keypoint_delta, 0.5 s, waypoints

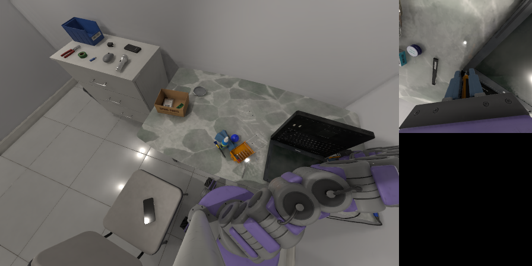R 756 738 202, 10 97 24, -90 19 -39, 19. Base. Camera 797, 0 89 45, 100 0 0

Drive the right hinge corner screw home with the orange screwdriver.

R497508509478510467511496509 B500500500
